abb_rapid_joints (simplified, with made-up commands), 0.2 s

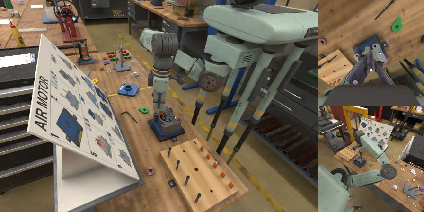R joints 55 106 -61 124 -59 104 -73, 556 66 103, 0 0 -100, -51 -86 0, 3. Torso joints 612. Base. Camera 812 504 524, -39 -66 -64, -89 46 7
MoveAbsJ [55.2,106.3,-60.6,123.6,-59.4,103.8,-72.9], v10, fine, tool0;
g_MoveTo 2.6;
Set_torso [612.3];
Set_base [0.0,0.0,0.0];

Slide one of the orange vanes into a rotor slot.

MoveAbsJ [55.2,106.5,-60.5,124.2,-59.1,103.4,-71.8], v20, fine, tool0;
g_MoveTo 0.0;
Set_base [0.0,-0.1,0.0];
